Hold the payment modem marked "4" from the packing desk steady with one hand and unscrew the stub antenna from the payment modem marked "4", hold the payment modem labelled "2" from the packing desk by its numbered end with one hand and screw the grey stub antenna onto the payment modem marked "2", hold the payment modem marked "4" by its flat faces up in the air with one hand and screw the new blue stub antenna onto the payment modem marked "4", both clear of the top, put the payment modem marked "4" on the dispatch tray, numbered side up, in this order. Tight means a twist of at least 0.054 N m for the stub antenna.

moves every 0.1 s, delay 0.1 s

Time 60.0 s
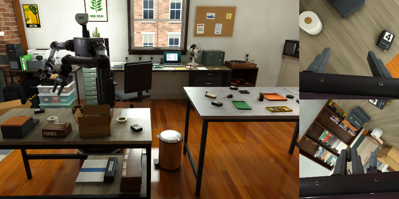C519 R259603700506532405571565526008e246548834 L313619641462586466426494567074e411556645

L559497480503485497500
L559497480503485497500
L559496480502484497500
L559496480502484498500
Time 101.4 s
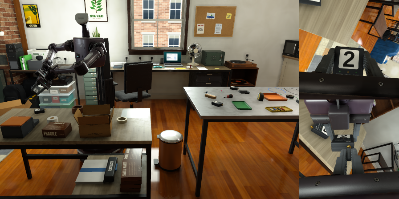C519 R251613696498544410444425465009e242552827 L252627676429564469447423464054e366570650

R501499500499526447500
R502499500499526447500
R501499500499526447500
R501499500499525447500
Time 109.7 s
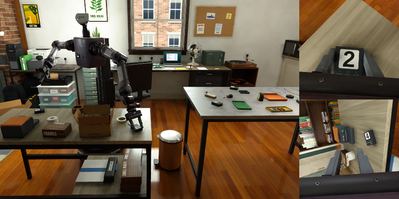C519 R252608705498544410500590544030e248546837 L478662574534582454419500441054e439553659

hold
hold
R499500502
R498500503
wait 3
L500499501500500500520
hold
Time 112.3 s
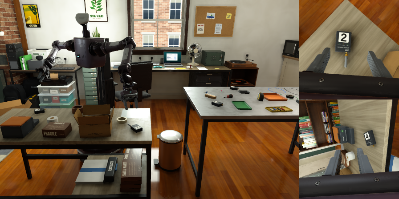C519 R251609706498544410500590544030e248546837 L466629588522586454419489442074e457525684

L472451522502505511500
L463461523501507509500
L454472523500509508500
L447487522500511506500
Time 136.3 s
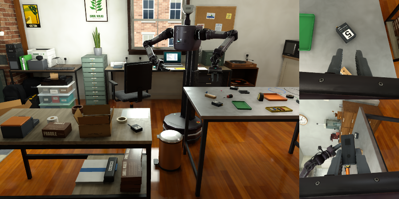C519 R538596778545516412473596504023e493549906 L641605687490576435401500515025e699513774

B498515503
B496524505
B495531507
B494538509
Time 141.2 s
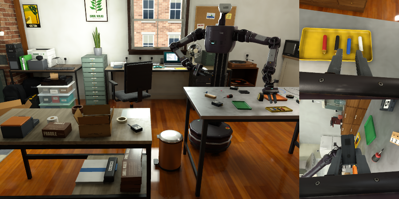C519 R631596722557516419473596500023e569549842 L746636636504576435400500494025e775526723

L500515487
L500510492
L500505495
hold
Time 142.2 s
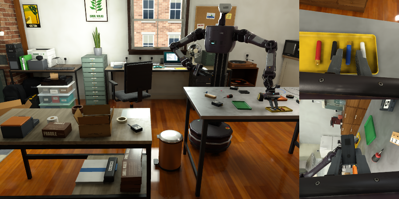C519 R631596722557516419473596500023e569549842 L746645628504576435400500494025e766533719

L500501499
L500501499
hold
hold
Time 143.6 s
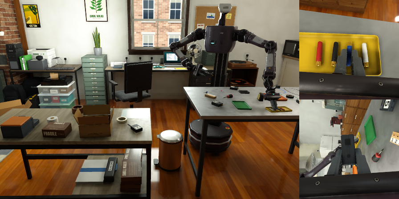C519 R631596722557516420474596500023e569549842 L747645628504575434400500494009e765534718

R503492516506495487500 L498477504502501500500
R504489522508493482500 L494471510503503501500
R504487525509492481500 L485471521508507502500
R504488524509492482500 L475474532514511504500
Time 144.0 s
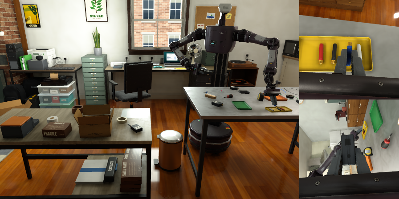C519 R632592729567510426494599509023e568548846 L745636630501578438400499498009e770528720

R503491517507493486500 L468478540517514505500
R501494511505496491500 L464481544519516506500
R500496505502498496500 L462482546520517507500
L462481548519518508500
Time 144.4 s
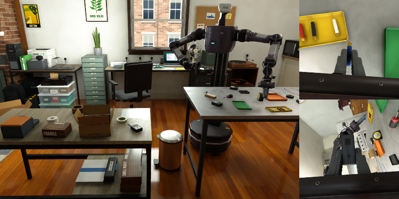C519 R634589735574504433511598519023e568547850 L730626648483591461402489518009e778520725

L463481549518518508500
L463480549518518509500
L463479548518517510500
L463479548518517511500
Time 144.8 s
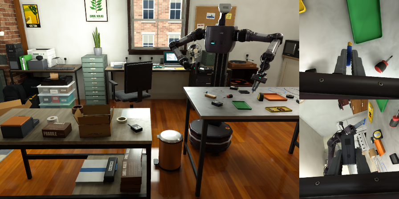C519 R634589735574504433511598519023e568547850 L716619666467594489411473536009e780518726

L463479549518518512500
L463477549517518513500
L463477548516517513500e487500489
L463476548516516514500e486501487
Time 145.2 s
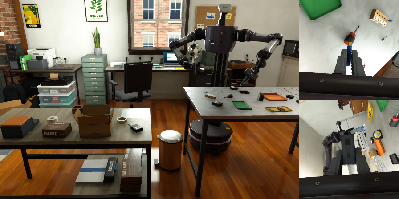C519 R634589735574504433511598519023e568547850 L701610687453585523428448547009e777518724

L464476548516516515500e484502488
L465476548516515516500
L465476548516515517500
L466476547516514517500
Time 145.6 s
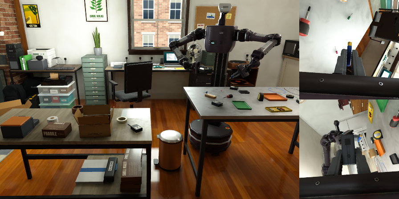C519 R633589735574504433511598518023e568546850 L685600707446565553454424546009e772519720

L466475546515513517500
L467476543514511516500
L468481536511509514500
L470487527508506510500
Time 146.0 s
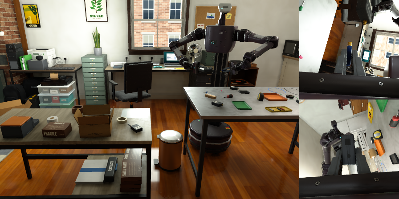C519 R633589735574504433511598519023e568546850 L670590726446536576483407533009e765524715

L478493516505503506500
L486498507
L494500502
L499499501
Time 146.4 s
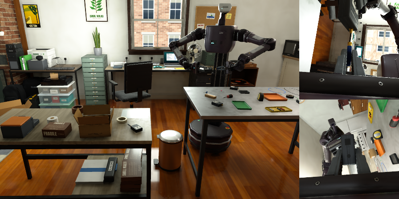C519 R633589735574504433511598519023e568546850 L660586734448524582495403525009e759528713

hold
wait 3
L501500501
hold
hold
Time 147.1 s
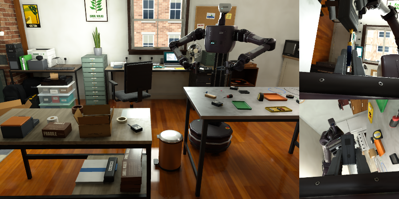C519 R633589735574504433511598519023e568546850 L660586734447525581495403526009e759528713

hold
L498499501
L496499501
L493500502
L491500502
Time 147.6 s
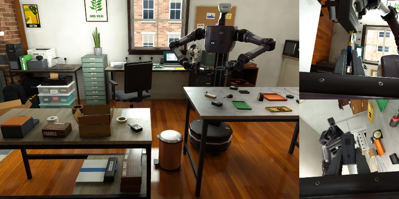C519 R633589735574504433511598519023e568546850 L659586734448525582494403525009e758528713

L491499502
L493499502
L495500502
L496500502
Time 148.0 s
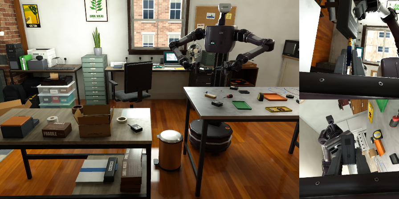C519 R633589735574504433511598519023e568546850 L655586734448525581495403526009e755529712

L497500502
L498500502
hold
hold
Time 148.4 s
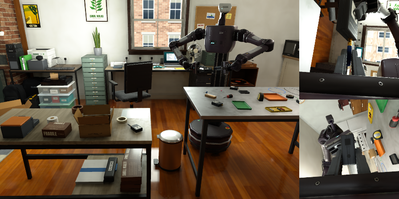C519 R633589735574504433511598518023e568546850 L654587734448525582494403525009e754530712

hold
L499499501495500501500
L499499502489500502500
L500499502483501503500
L500498502479502503500
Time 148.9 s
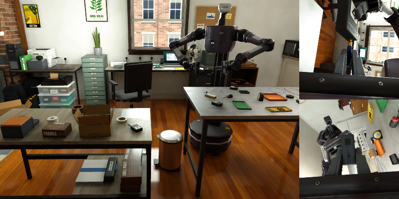C519 R633589735574504433511598518023e568546850 L654587734448530580496406533009e755529712

L500498502477502503500
R502499501 L499499501476502504500e508485501
L499499501477502504500
L500498501477502504500
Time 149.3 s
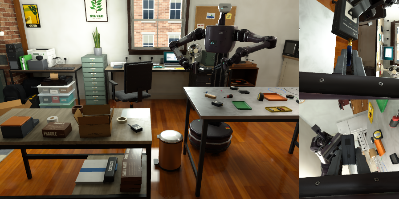C519 R633589736574504433511598518023e568547850 L654587735448553567501422562009e760523713

L500498502476502504500
L500498502477502503500
L500498502482502503500
L499499501487501502500
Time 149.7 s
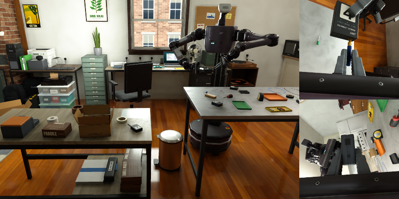C519 R633589736574504433512598518023e568547850 L654586735447571547506448585009e764519714

L501499501493501501500
L503499500
L504499500
L504499501
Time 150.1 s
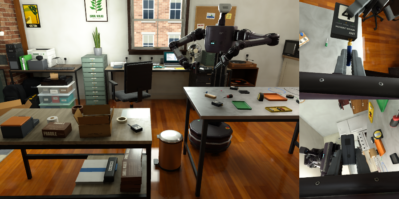C519 R633589735574504433512598518023e568547850 L654586735446575539509459591009e765518715

R499500502500500500500
L502499501500500500500
R498500501
hold
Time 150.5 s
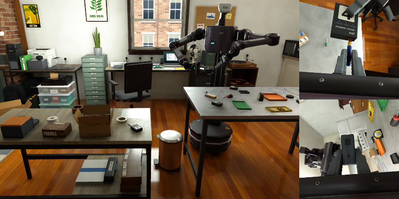C519 R634589735574504433512598518023e568547850 L655586735446575539509459591009e766518716

L502499501500500500519
hold
hold
hold
hold
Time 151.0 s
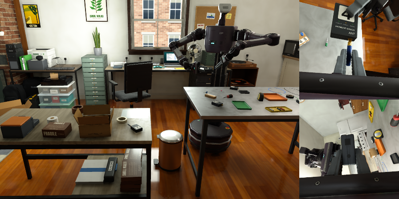C519 R634589735574504433512598518023e568547850 L655586735445574538509459591010e766518716

hold
hold
L500500501500498504500
L499501501501496509500
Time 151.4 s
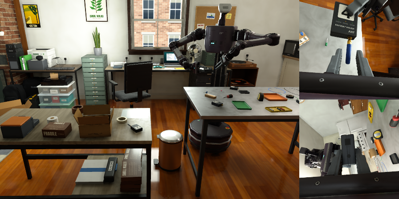C519 R633589735574504433512598519023e568547850 L655586735445574538509459591028e766518716

L499501503502494515500
L498501503502491521500
L498501502502489524500
L498500502504488525500
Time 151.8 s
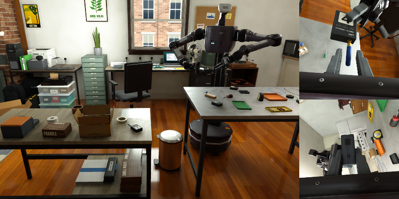C519 R633589735574504433511598519023e568547850 L654587735428560534509459591028e776520723

L499499501509486524500
L500500501517484520500
L500500501529484513500
L500499501541485507500
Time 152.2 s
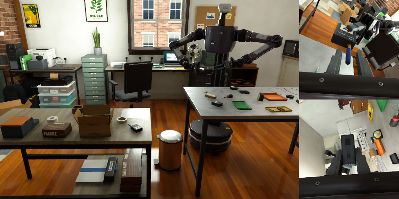C519 R633589735574504433511598519023e568547850 L654587735406525522504444582028e781522728

L501499501548487502500
L501500502551489498500
L500500502553491495500
L500500501554493494500e496503497
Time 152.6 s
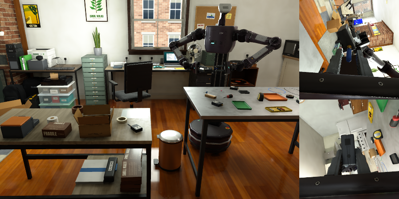C519 R633589735574504433511598519023e568547850 L654587735402511515493403523028e779527727

L500499501555494494500
L500499501555494493489
L500500501555494492500
L500499501556494492500
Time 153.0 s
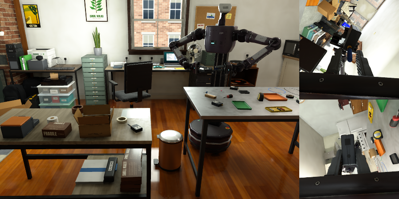C519 R633589735574504433512598519023e568547850 L654587735401509514485419443028e779528727

L501499502556495493500
L501500502555495493500
L500500501555495493500
L500499501556495493500
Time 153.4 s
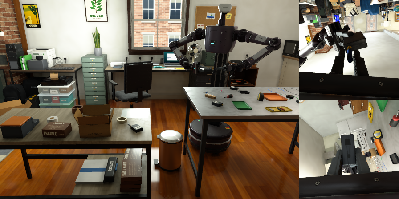C519 R633589735574504433511598519023e568547850 L654587735401509513486491401017e779528728

L500499501554496493500
L500499501549496494500e498500498
L500500501536497495500
L500499501523498497483
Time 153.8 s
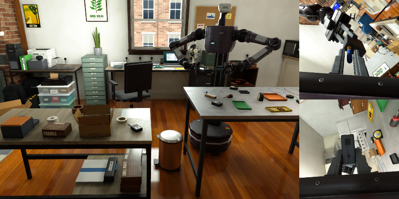C519 R633589735574504433511598519023e568547850 L654587735401509513495563423017e779528728

L501499501511499499500
L501499501503500500500
hold
hold
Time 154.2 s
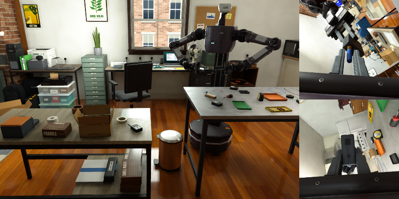C519 R633589735574504433511598519023e568547850 L654587735401509514497574433017e779528728

hold
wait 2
L500499502477502503500
L500500502455504506500
L500500501447504507500
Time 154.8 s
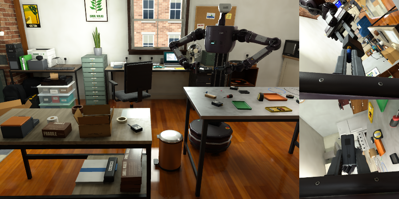C519 R633589735574504433512598518023e568547850 L654587735401509514495564423008e779528728

L500499501446504507500
L500499501446504507500
L500499501446504507500
L500500501447504507500e498499497
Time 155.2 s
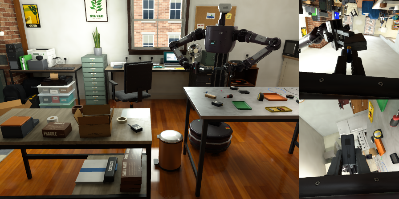C519 R633589735574504433512598518023e568547850 L654587735401508514486498401008e779528728

L500500501447504507500
R500499501500502500500 L500499501446504507500
L500499502446504507500
L500499502446504507500
